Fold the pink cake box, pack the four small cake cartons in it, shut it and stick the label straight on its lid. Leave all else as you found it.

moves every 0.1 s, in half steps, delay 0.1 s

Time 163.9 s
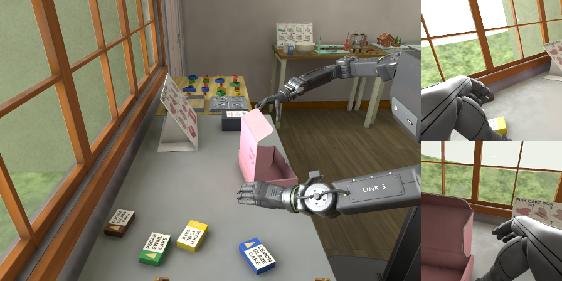C529 R560628539469574440405469510080t513490603i517589604m503589605r489590603l476588586e663592594 L528629407475577559590541485066t513500605i518421605m503421605r489421602l477420590e625570353

B558497465
B559497465
B559497465
B558497465
B556497466
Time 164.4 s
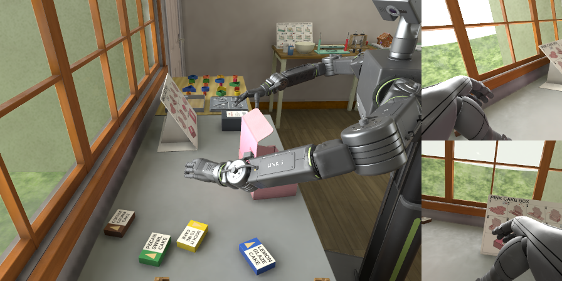C529 R540628563462574445408469522080t513490603i517589604m503589605r489591603l476588586e650592604 L492629436483577561587541473066t513500605i518421605m503421605r489421602l477420590e581570370

B553497469
B548498471
B543498474
B538499477
B532499481
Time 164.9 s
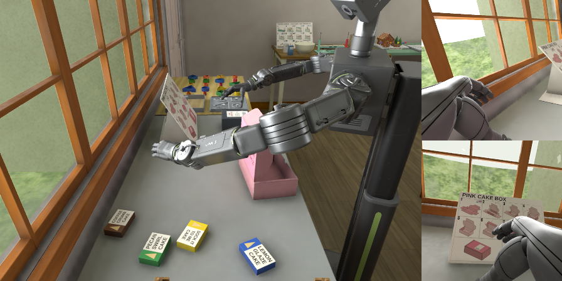C529 R526628585456574449410469532080t513490603i517589604m503589605r489591603l476588586e640592614 L464629464490577563584541464066t513500605i518421605m503421605r489421602l477420590e544570389

B525499485
B518499489
B511500493
hold
hold
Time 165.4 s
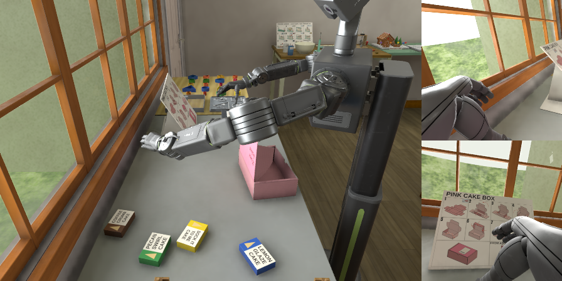C529 R521628594454574451412469536080t513490603i517589604m503589605r489591603l476588586e635592619 L454629477492577563582541460066t513500605i518421605m503421605r489421602l477420590e528570399

hold
hold
hold
hold
hold
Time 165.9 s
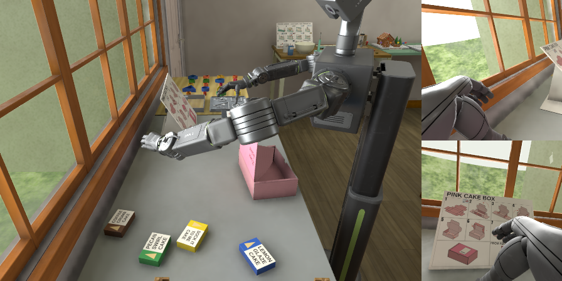C529 R521628593454574451412469536080t513490603i517589604m503589605r489591603l476588586e635592619 L454629476492577563582541460066t513500605i518421605m503421605r489421602l477420590e528570399

hold
L484516466476490501500t500501500i500499500m500499500r500498500l500499500
L465534437455480501500t500507500i500493500m500493500r500493500l500495497
L461536432450478503500t500510499i500490499m500489500r500489500l500493497
L469524447462482503500m500491500
